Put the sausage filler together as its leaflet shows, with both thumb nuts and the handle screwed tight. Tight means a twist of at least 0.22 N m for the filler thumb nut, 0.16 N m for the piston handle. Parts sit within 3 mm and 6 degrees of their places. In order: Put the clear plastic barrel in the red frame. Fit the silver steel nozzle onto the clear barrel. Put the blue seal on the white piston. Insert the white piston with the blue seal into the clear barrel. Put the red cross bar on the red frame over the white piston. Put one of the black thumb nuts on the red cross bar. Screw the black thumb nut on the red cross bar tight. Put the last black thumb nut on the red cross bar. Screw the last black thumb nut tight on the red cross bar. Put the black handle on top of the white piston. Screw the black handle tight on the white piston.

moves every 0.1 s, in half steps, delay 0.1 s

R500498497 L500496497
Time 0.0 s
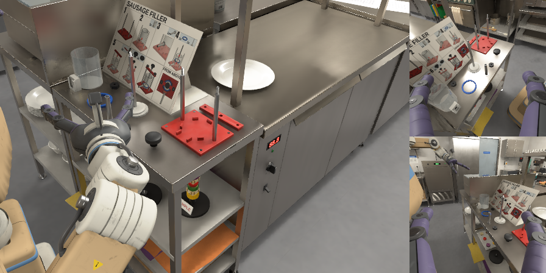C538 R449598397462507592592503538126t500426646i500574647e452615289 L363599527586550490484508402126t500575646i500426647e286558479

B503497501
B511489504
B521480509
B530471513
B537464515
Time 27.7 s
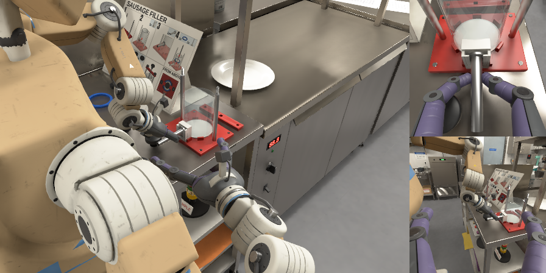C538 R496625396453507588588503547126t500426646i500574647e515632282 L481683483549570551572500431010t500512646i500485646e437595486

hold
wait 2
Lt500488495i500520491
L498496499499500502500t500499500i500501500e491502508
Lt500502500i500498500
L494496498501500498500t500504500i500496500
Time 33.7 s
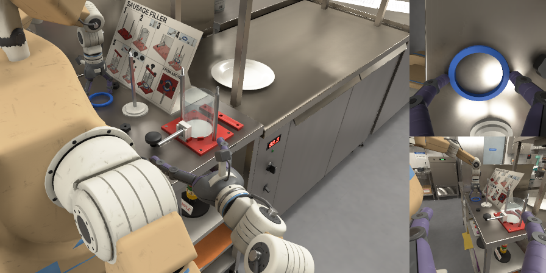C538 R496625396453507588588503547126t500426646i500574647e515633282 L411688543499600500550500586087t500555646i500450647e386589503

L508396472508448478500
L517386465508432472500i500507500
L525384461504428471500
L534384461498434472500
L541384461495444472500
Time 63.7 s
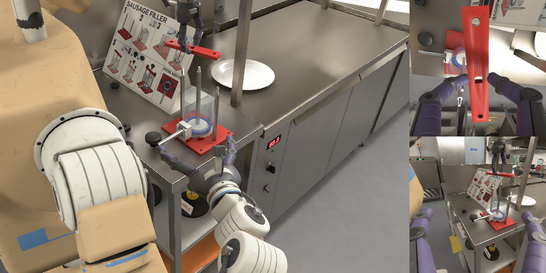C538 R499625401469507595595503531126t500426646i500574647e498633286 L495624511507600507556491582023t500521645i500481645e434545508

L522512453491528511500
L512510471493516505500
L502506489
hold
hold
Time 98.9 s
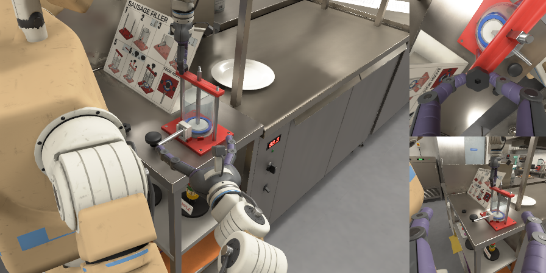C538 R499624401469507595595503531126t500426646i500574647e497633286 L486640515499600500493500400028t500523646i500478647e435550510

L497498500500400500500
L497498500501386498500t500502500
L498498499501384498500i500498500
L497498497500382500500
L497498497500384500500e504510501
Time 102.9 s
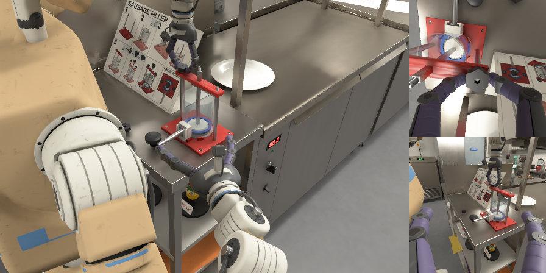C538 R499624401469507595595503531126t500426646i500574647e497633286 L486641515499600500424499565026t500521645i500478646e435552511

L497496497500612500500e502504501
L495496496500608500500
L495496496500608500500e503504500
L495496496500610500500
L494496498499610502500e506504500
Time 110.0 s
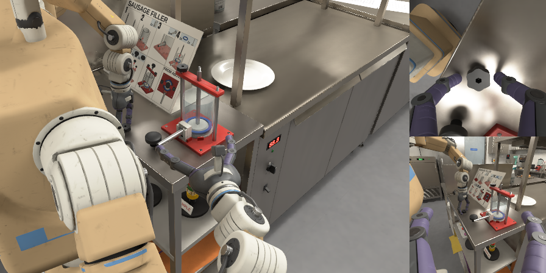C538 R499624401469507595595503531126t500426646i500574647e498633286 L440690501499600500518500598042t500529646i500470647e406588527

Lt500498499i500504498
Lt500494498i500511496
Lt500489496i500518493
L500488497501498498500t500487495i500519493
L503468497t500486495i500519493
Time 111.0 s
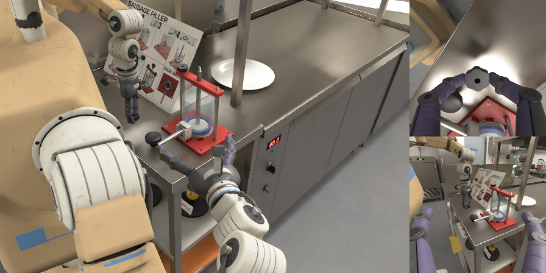C538 R499624401469507595595503531126t500426646i500574647e498633286 L453675501506600503502497600026t500521646i500478646e412579526

L593416487504448477500e557452483
L591416483501438474500e554452480
L588414481497428473500e556440472
L585414475489416472500e554432465
L574420472484408473500e551430459
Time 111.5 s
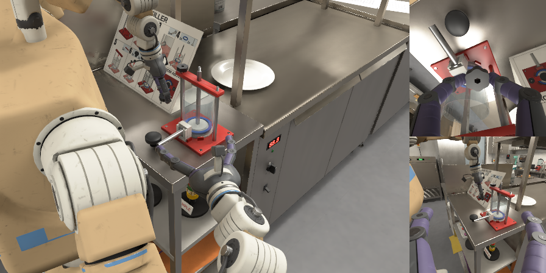C538 R499625401469507595595503531126t500426646i500574647e497633286 L476655498522597512454500589026t500521646i500478646e424568522

L565428471477404478500e544440458
L556436472473404482500e540452460
L549444476471404491500e538458459
L545454481469406499500e540470460
L546464487469408505500e545486460
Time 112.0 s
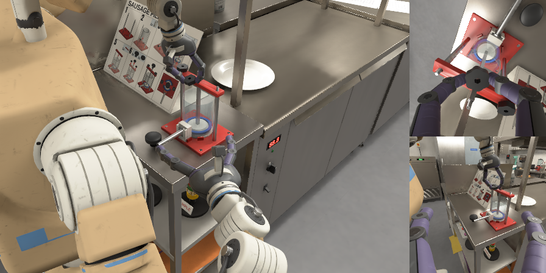C538 R499624401469507595595503531126t500426646i500574647e497633286 L494636491526595515404523519026t500521646i500479646e436552511

L551474493470410511500e554488449
L552488498473422516500e564500444
L552500500480436517500e572518441
L544508501487452515500e568526442
L534510500492468509500
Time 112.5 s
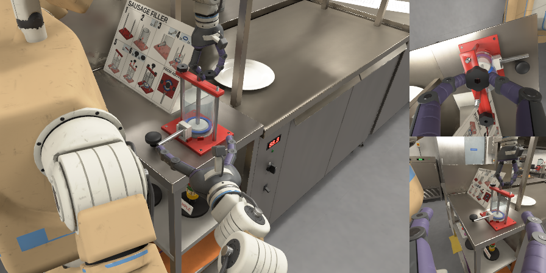C538 R499624401469507595595503531126t500426646i500574647e497633286 L508632489506600503418506443026t500521646i500479646e451551497

L520508501497482503500
L506504502500492500500
hold
hold
hold
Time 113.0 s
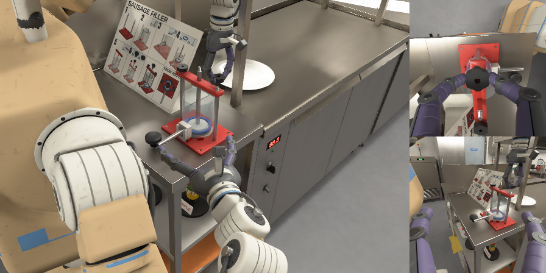C538 R499624401469507595595503531126t500426646i500574647e497633286 L513634489501600500429500430026t500521646i500479646e458554490

hold
hold
L493498502
L492500503
hold
hold
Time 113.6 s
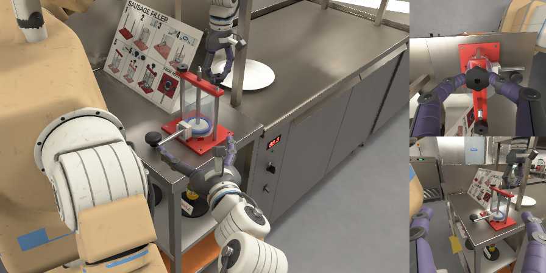C538 R499624401469507595595503531126t500426646i500574647e497633286 L513634489501600500429501430026t500521646i500479646e458554491

hold
L497508497500498503500
L497518497500496503500
L497520497
L496516499500498500500
L494514500
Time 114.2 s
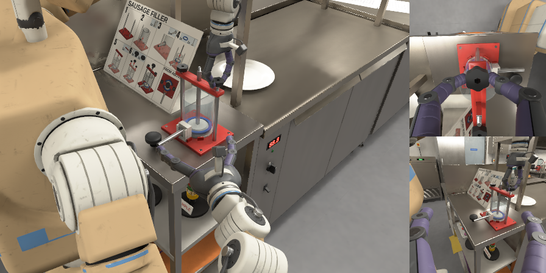C538 R499625401469507595595503531126t500426646i500574647e497633286 L513638488499600500430500429026t500521646i500479646e460557491

L496512502498508499500
L496506502498548499500
L496500502500592500500
L496500502500616500500e500480484
L497500500500620500500
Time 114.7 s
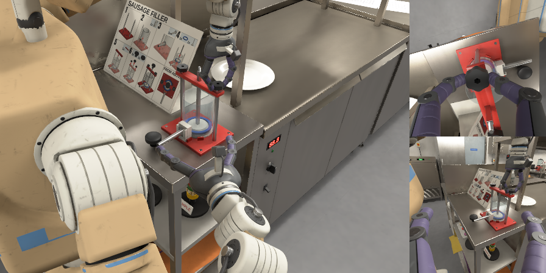C538 R499624401469507595595503531126t500426646i500574647e497633286 L513640489500600500410500456026t500521646i500479646e459557491

L497500500500622500500e502496491
L497500500500622500500
L497500500500622500500e504506498
L497500500500622500500
L497502500500620500500e504508498
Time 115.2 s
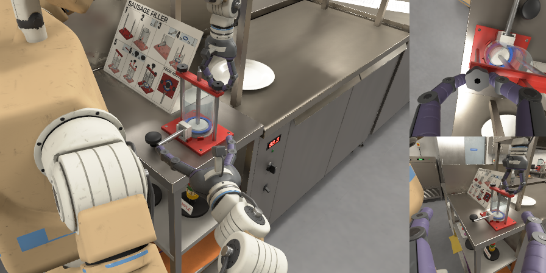C538 R499624401469507595595503531126t500426646i500574647e497633286 L513640489499600500421499561026t500521646i500479646e459554489

L496500499500620500500e507510498
L496500499500620500500
L496500499500618500500e503502497
L496500499500618500500
L496500499499618502500e504506498
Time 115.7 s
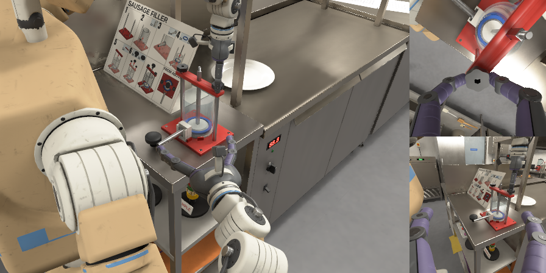C538 R499625401469507595595503531126t500426646i500574647e497633286 L513640489500600500520500598026t500521646i500479646e459554489

L496500499500618500500e506508500
L496502499500620500500e503506500
L494500498500618500500e503506500
L494500498500618500500
L494500498499620502500e503502497
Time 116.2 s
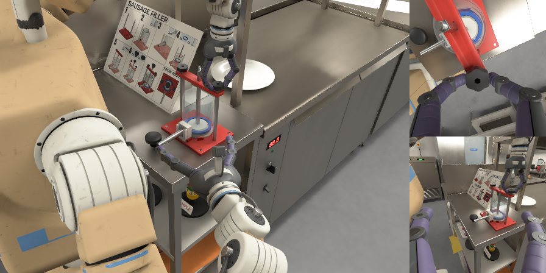C538 R499624401469507595595503531126t500426646i500574647e497633286 L513640488500600500596500527026t500521646i500479646e459554489

L493500499499618502500e504506498
L494500500500620500500e503506500
L494500500500618500500e503506500
L494500500500622500500e503506500
L494500500500620500500
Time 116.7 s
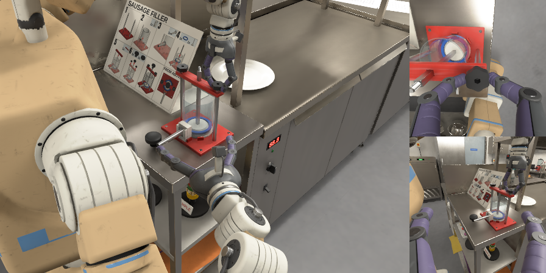C538 R499624401469507595595503531126t500426646i500574647e497633286 L513640488500600500559500419026t500521646i500479646e459554489

L494500500500620500500
L494500500499610502500
L494500500499572502500
L494500500500526500500
hold
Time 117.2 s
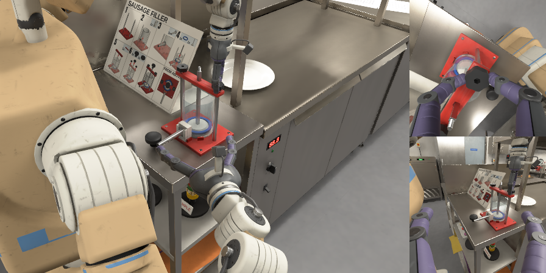C538 R499625401469507595595503531126t500426646i500574647e497633286 L513640488499600500476500403026t500521646i500478646e458551487

hold
L496498502500496500500t500490497i500515496
L497496500500492500500t500497499i500505499
L497496500500478500500t500501500i500499500
L496496502500460500500t500503500i500497500
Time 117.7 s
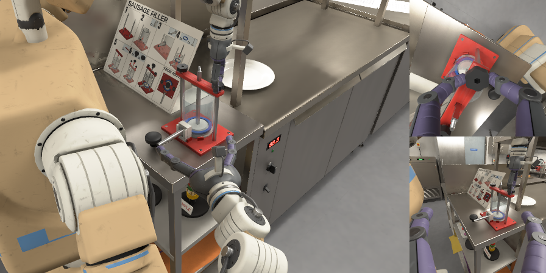C538 R499625401469507595595503531126t500426646i500574647e497633286 L513640488499600500477500403027t500521646i500478647e458551487

L496496502500428500500t500504500i500496500
L496498502500400500500
L496498502500384500500t500502500
L497498500501384498500t500502500
L496498499501382498500
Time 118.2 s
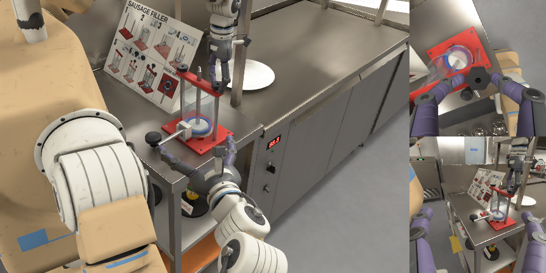C538 R499624401469507595595503531126t500426646i500574647e497633286 L513640489499600500546500411036t500526646i500473647e459554489

L494498500500384500500e504510501
L494498500500382500500t500501500
L496498499500386500500e504502495
L496498499500384500500e504498493
L497498500500382500500
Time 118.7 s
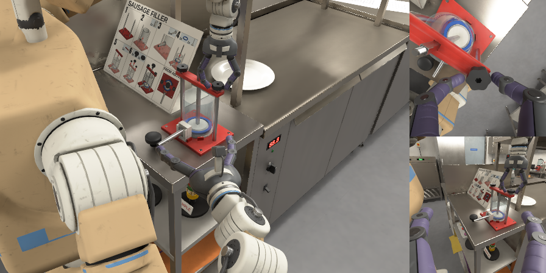C538 R499625401469507595595503531126t500426646i500574647e497633286 L513640488500600500600500500038t500528646i500473647e459557491

L497498500500382500500e505502494
L497498500500382500500
L496496499500386500500e504500495
L494498500500382500500e504502495
L497498500500386500500e502500494
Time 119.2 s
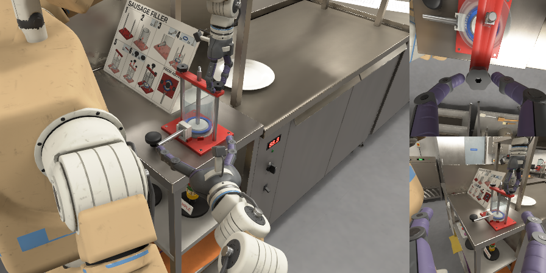C538 R499624401469507595595503531126t500426646i500574647e497633286 L513639488500600500537500593038t500528646i500473647e459557491

L497498500500382500500e504504495
L497498500500382500500e503502497
L494498500500382500500e503502497
L494498500500382500500e503504497
L496498502500382500500e503504497
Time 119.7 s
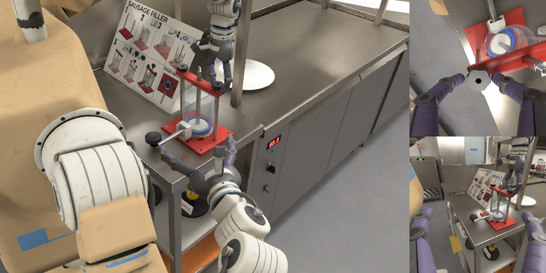C538 R499625401469507595595503531126t500426646i500574647e497633286 L513640488499600500444500583038t500528646i500473647e460557490

L497498500500384500500e503502497
L497498500500382500500e503502497
L496498502501384498500e501502498
L496498502501392498500e501504498
L496498502500430500500
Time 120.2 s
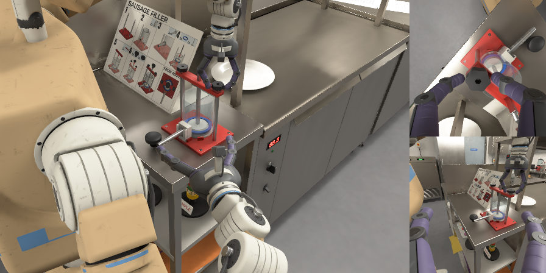C538 R499625401469507595595503531126t500426646i500574647e497633286 L513640488499600500401499489038t500528646i500473647e460557490

hold
L496498499
hold
Lt500494500i500506500
L496498502498496499500t500496500i500503499
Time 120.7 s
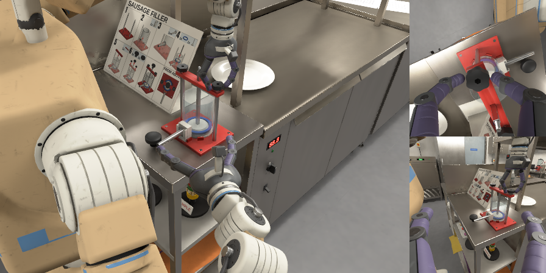C538 R499624401469507595595503531126t500426646i500574647e497633286 L513640488499600500409499460038t500528646i500473647e460557490

L496498502498492499500t500496499i500508498
L494498500500498500500t500496500i500505500
L496498499500512500500t500501500i500500501
L496498499500552500500t500496499i500506498
L497498500500590500500t500491497i500514495
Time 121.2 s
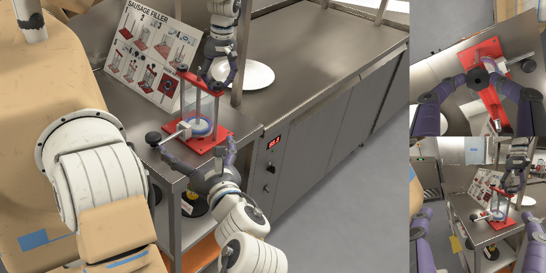C538 R499625401469507595595503531126t500426646i500574647e497633286 L513640488499600500407499464030t500524646i500477647e460558491

L496498499500610500500t500487496i500519493e499478486
L496496499500612500500e498484490
L496496499498610499500t500487496i500519493
L496496499498612499500e501500498
L496496499500610500500
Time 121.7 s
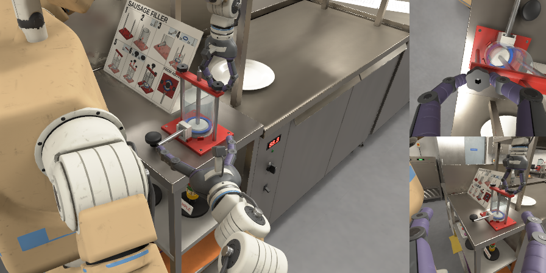C538 R499625401469507595595503531126t500426646i500574647e497633286 L513640488499600500420500559026t500522646i500479646e459554489

L496498499500610500500e503504497
L496496499500610500500e500510503
L496496499500610500500
L496498499500614500500e503502497
L496496499500610500500e503506500
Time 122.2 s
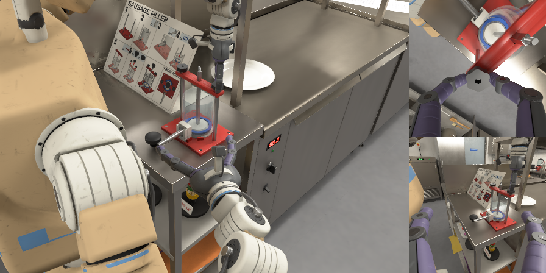C538 R499624401469507595595503531126t500426646i500574647e497633286 L513640488499600500510500599026t500522646i500479646e459553489

L494496500498610499500
L494496500500610500500e503502497
L496496499500612500500
L496498499500612500500e505506497
L494496500500612500500e506508500
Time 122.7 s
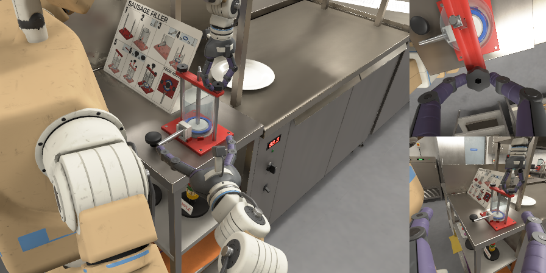C538 R499625401469507595595503531126t500426646i500574647e497633286 L513640488500600500590500543026t500522646i500479646e459553489

L494496500500612500500e506508500
L496498499500610500500
L496498499499610502500e505504494
L496496499499612502500
L497496500500610500500e503504497
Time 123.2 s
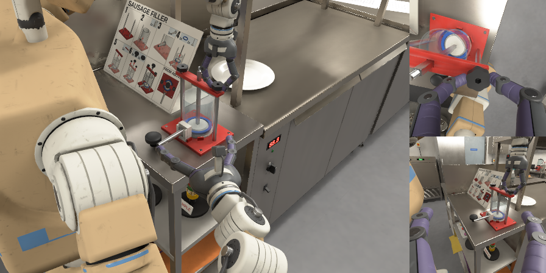C538 R499624401469507595595503531126t500426646i500574647e497633286 L513640489499600500583501444026t500522646i500479646e459554489

L496496499500612500500e503508500
L494498500500610500500
L497498500500614500500
L497496500500604500500
L494496500500566500500
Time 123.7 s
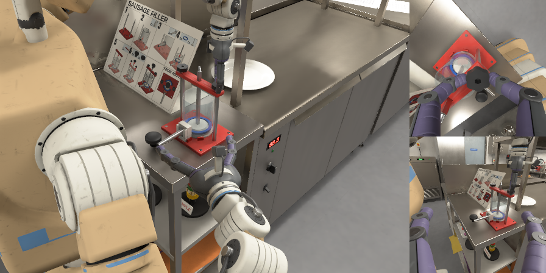C538 R499624401469507595595503531126t500426646i500574647e497633286 L513640489499600500495500400026t500522646i500479646e459552488

L494496500500524500500
hold
hold
L494496500498498499500t500491497i500514495
L494496500498494499500t500497499i500505499
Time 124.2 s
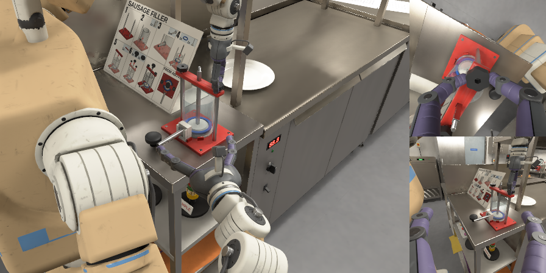C538 R499625401469507595595503531126t500426646i500574647e497633286 L513640489499600500475500403026t500522646i500479646e458551487

L497496500500480500500t500501500i500499500
L496498502500460500500t500503500i500497500
L496498502500428500500t500504500i500496500
L494498500500400500500t500504500
L496498499500386500500i500497500
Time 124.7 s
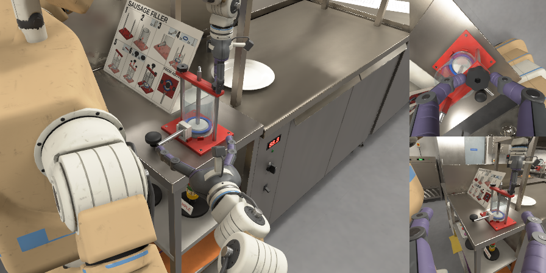C538 R499624401469507595595503531126t500426646i500574647e497633286 L513640489500600500516500401034t500526646i500475647e458552489

L497498500500382500500
L494498500502382501500
L494498500502386501500e507512498
L497498500500386500500e504504495
L496498499500382500500e504502495
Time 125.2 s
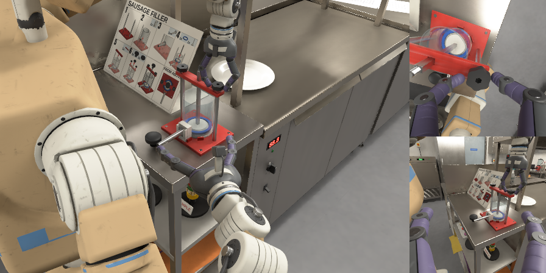C538 R499624401469507595595503531126t500426646i500574647e497633286 L513640489499600500594501467038t500528646i500473647e459557491

L496498499500382500500e503504497
L496498499500384500500e503502497
L496498499500384500500e503502497
L497498500500382500500e504502495
L496498502500380500500e504502495
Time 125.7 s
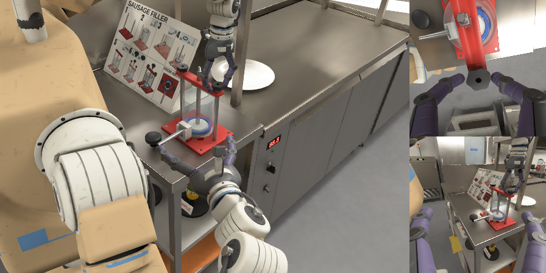C538 R499624401469507595595503531126t500426646i500574647e497633286 L513640488500600500574500568038t500528646i500473647e459557491

L496498502500382500500e503502497
L497498500500382500500e504504495
L496498499500384500500e504502495
L496498499500384500500e504502495
L496498502500384500500e504502495
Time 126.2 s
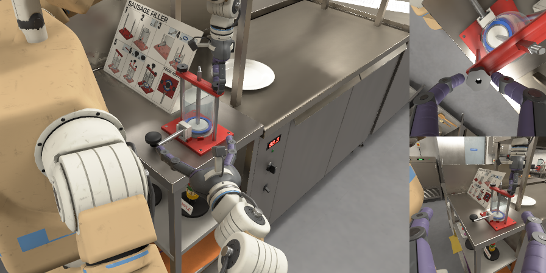C538 R499624401469507595595503531126t500426646i500574647e497633286 L513640488500600500474500596038t500528646i500473647e459557491

L496498502500384500500e505506497
L496496502500382500500e505504497
L497498500500384500500e504502495
L497498500500384500500e504504495
L494498500500386500500e503502497
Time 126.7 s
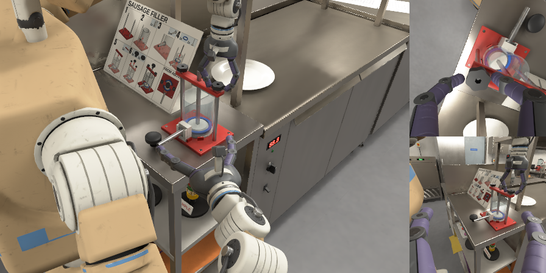C538 R499625401469507595595503531126t500426646i500574647e497633286 L513640488499600500402499522038t500528646i500473647e460557490

L494498500500390500500e501502498
L496498502501432498500
L496498502501474498500
hold
hold
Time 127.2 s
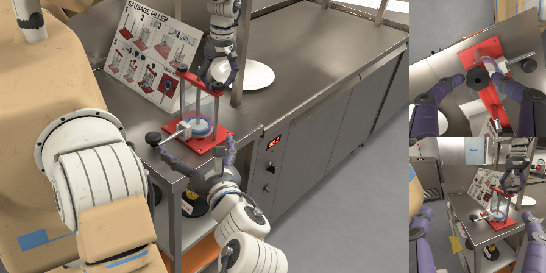C538 R499624401469507595595503531126t500426646i500574647e497633286 L513640488500600500408500460038t500528646i500473647e460557491

L497498500500502500500t500494500i500506500
L497498500500504500500t500498500i500502500
L496498499500506500500t500495499i500509498
L496498499498516499500t500501500i500505500
L497498500498556499500t500499500i500502500
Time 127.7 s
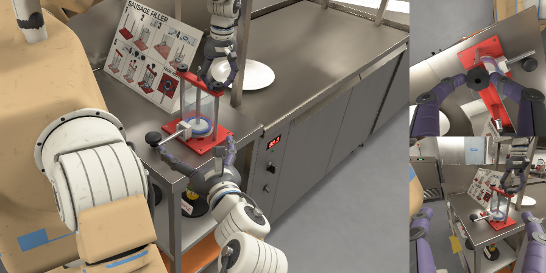C538 R499625401469507595595503531126t500426646i500574647e497633286 L513640488499600500407500463031t500524646i500477646e460557490

L494498500500596500500t500494499i500508498
L494498500500616500500t500488496i500515494
L496498499500618500500t500487496i500519493
L496496499500618500500t500489496e502494491
L496496499500622500500t500488496i500519493e504502495
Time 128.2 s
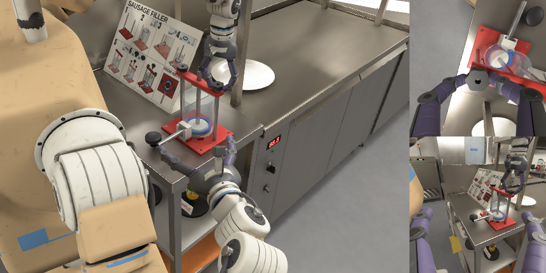C538 R499625401469507595595503531126t500426646i500574647e497633286 L513640488500600500414500552026t500522645i500479646e459554489

L496496499500620500500
L496496499500618500500e503502497
L494496500500618500500e503506500
L494496500500620500500e504506498
L494496500500618500500e507504495
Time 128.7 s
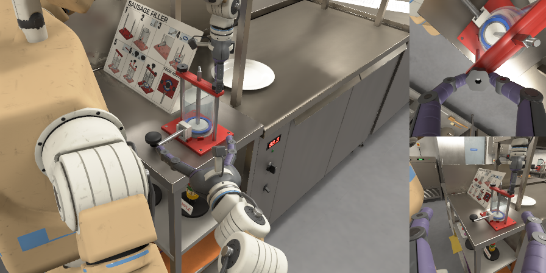C538 R499625401469507595595503531126t500426646i500574647e497633286 L513640488500600500509500600026t500522645i500480646e459554489

L494496500500618500500
L494496500500620500500e504502495
L494496500500620500500e503506500
L496496502500618500500e504506498
L497496500500618500500
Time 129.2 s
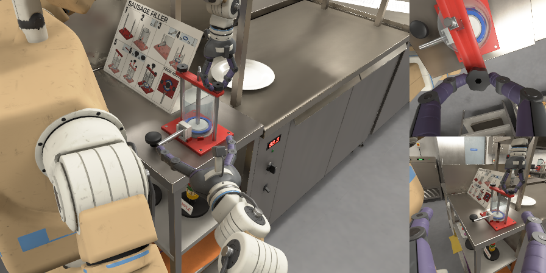C538 R499624401469507595595503531126t500426646i500574647e497633286 L513640488500600500593500537026t500522645i500480646e459554489

L496496499500618500500e504502495
L496496502500618500500e506508500
L496498502499618502500e504506498
L496496499500618500500e503502497
L496496499500620500500e503502497
